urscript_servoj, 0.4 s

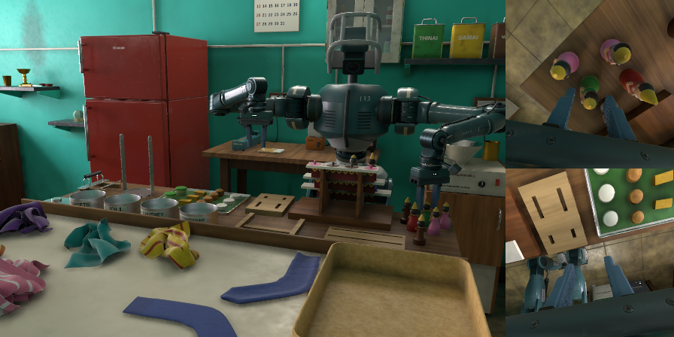R joints 93 72 -74 125 -77 105 -125, 344 -293 211, 0 0 -100, -1 -100 0, 42. L joints 92 65 -102 111 87 -80 83, 418 300 66, 0 0 -100, 58 -81 0, 42. Torso joints 328. Base. Camera 1822 228 475, -92 -33 -22, -34 94 1
servoj([1.6311, 1.2606, -1.2829, 2.1889, -1.3504, 1.8353, -2.1753]) # right
rq_move(157) # right
servoj([1.6050, 1.1308, -1.7742, 1.9454, 1.5158, -1.4041, 1.4424]) # left
rq_move(157) # left
set_torso([0.328])
set_base([0.000, 0.000, 0.0000])

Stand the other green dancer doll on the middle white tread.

servoj([1.6327, 1.2600, -1.2821, 2.1884, -1.3488, 1.8369, -2.1747]) # right
servoj([1.5552, 1.1023, -1.8478, 1.9129, 1.4597, -1.2998, 1.4581]) # left
